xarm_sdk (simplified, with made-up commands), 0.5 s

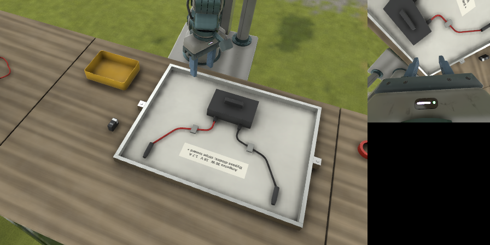R 414 82 157, 0 0 -100, 82 -57 0, 52. Camera 1059 218 782, -56 -16 -81, -30 95 2
arm.set_servo_cartesian([414.3, 81.9, 157.4, -179.9, 0.2, 55.6])
arm.set_gripper_position(404)

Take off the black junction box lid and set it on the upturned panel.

arm.set_servo_cartesian([423.5, 162.5, 130.2, -179.8, -0.1, 76.8])
